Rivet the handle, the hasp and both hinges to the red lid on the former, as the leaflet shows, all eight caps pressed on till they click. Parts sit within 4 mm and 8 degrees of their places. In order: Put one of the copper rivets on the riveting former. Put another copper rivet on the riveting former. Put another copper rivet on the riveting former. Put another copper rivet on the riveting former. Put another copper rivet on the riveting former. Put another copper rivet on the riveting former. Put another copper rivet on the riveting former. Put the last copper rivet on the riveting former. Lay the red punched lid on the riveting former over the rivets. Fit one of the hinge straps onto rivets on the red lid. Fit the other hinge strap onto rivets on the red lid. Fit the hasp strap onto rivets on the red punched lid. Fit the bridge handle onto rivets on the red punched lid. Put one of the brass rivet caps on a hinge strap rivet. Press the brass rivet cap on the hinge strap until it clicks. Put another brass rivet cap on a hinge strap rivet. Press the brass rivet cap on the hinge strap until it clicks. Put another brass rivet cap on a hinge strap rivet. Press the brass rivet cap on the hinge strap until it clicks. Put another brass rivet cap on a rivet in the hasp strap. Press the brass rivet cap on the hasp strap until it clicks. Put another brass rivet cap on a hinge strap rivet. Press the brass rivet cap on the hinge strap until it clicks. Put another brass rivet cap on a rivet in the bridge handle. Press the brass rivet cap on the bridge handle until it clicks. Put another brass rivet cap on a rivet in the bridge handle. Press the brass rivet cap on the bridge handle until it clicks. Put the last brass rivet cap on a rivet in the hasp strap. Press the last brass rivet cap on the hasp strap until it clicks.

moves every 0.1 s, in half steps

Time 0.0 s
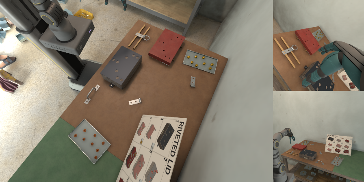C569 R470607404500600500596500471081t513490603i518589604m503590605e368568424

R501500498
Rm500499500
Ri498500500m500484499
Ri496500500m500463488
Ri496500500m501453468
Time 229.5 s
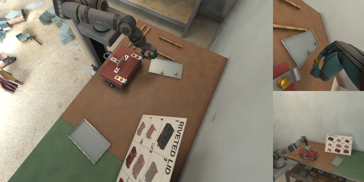C569 R510647354499596474599498490006t515525590i515551592m505537556e411601393

R361446536t500501499m500500502e382510572
R361464536e385522575
R374500532e397534571
R395536527t500502500i500498499e413540563
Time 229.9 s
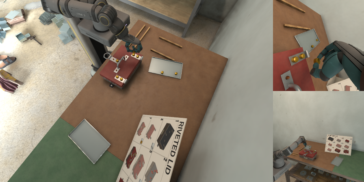C569 R492640358500596473599498490006t515526590i515551592m505537558e394603404

R428562519e440538543
R459568512t501504499i501497498m500500499e464528525
R483554506t501503499e483518510
R495536502i500497499
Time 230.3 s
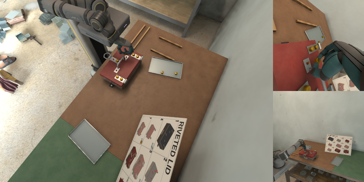C569 R481649361499596474599498490005t515526590i515550591m505537557e386608409

R498518499
hold
hold
hold
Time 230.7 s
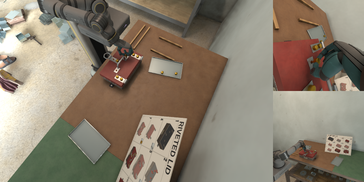C569 R480652361499597474599498490005t515526590i515550592m505537557e385608409

hold
R505506498t500501500i501498499m500500501
R506512496
R506520496i500498499
R503522497i500499500m500500501
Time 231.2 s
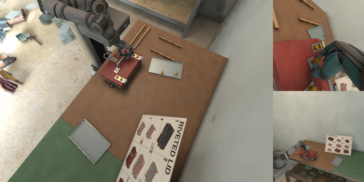C569 R481653360499597474599498490005t515526591i515550592m505537557e386608409

R503518499t500501500m500499500
R503512499t500499500i500501500m500500499
Ri500502500m500500499
Rt500498500i500503500
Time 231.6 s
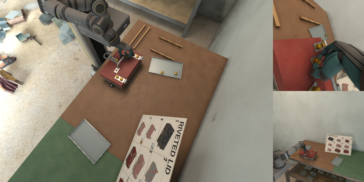C569 R481655360499597474599498490007t515525591i515551592m505537557e386609408

Rt500497500i500503500
Rt500496500i500503500
hold
hold
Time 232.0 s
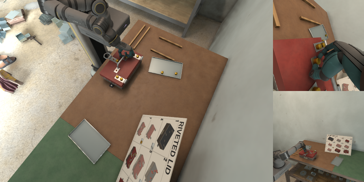C569 R481655360499597474599498490012t515521590i515554592m505537557e386609408

R500484500
R503470499
R513468499i500501500m500500501
R526476499500502500500t499502500i499501500m500500503
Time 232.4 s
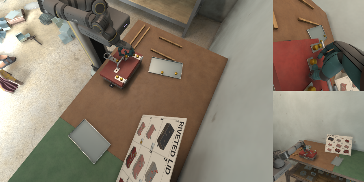C569 R482652360499597474599498490012t515521590i515555592m505537558e386608408

R526496499m500500504
R518512498m500500504
R507524498t500501500
R501528498
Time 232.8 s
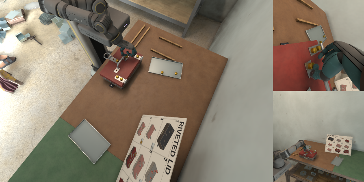C569 R484652360499597474599498489010t514523589i514556592m505536562e388606407

R499526497
hold
Rt502499503
Rt502498504
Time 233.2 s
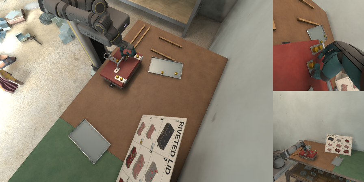C569 R484653361499597474599499489009t513525587i514556592m505536562e388606407

Rt503498505
Rt503497506
R504514495
R504492495t503496506
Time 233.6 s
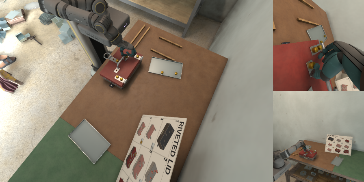C569 R484653361498597474599499489009t513524588i514556592m505536562e389606407

R509464493503500499500t504496506
R524434488505502498500e521488485
R545410483508506497500t502497503e544476470
R581412474512508496500t499501499e575466450
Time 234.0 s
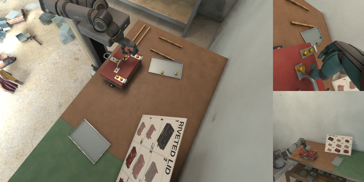C569 R487644359499597477599499488013t517521594i514556592m505536562e391605405

R615434466516512498500t498502497e605464434
R639468458519512497500t498502497
R649502453519514497500i500501500
R648534453517514496500t499500499
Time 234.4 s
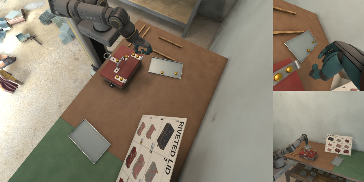C569 R507639353499599487598499481011t515523591i514556592m505536562e408600395

R642562455517514494500t499499500i500501500
R633584458517514494500e623546443
R620602461516512493500t500499500
R601616467512510496500
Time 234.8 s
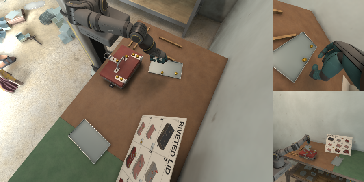C569 R527650348500600497597499475012t514522591i514557592m505536562e427605387

R579622475510508497500
R552616484
R529600492
R512568496
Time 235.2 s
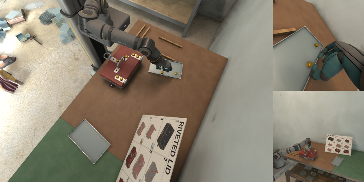C569 R535665346501600500596499472012t514522591i514557592m505536562e437613383

hold
R503516499
hold
hold
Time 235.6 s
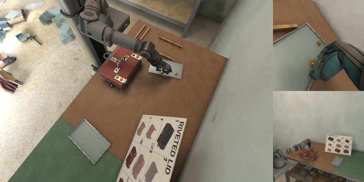C569 R535670345501600500596499472012t514522591i514557592m505536562e438615383

R500500500
R500502500
R497508501e494508498
R497516501498500499500e495512496
R497522501
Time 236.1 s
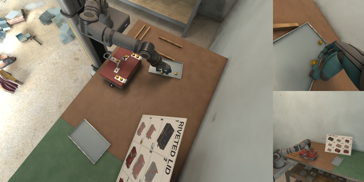C569 R535671345501600500596499472012t514522591i514557592m505536562e438615382

R500522500t500503500i500497500
R500518500t500505500i500495500
R500512500
hold
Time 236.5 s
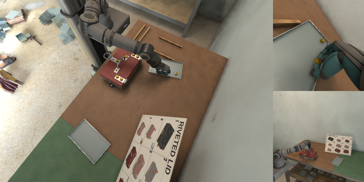C569 R535674345502600499596498472007t514525591i515553592m505536562e437617382

hold
R500502500t500500499i500497499
Rt500503498i501493497m500500498
Rt501506496i502491495m500500497
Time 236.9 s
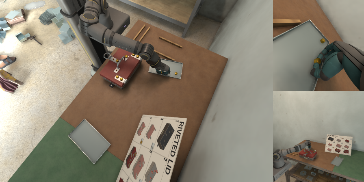C569 R535675345502600499596498472005t514526590i515550591m505536561e437617382

Ri501493496
Rt501508497i501492497m500500497
hold
R500494500m500500497
